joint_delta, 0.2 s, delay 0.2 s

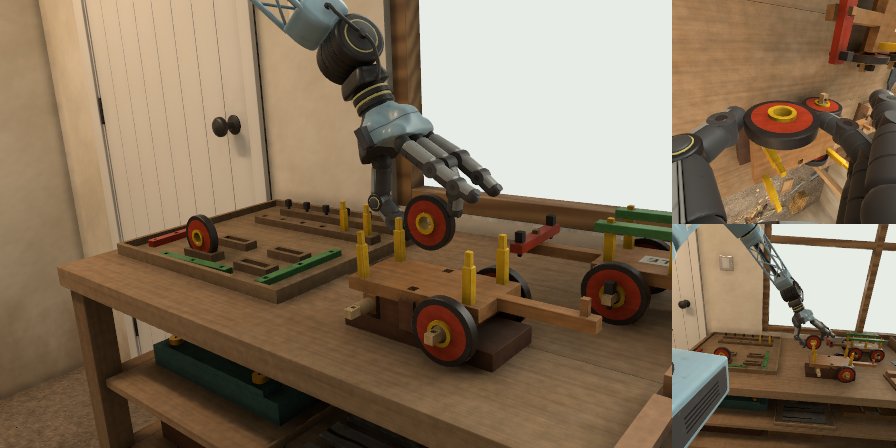R joints -13 56 -35 94 1 27 74, 780 -277 947, 7 -49 -87, 12 -86 49, 77, tips 0 -54 176, 30 99 175, 0 47 178, -30 103 174. Torso joints 603. Camera 123 -890 1181, 60 76 -26, 77 -63 -6

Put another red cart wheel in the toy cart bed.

R509521500491503483501486t500519498i500500500m500471494r500505496
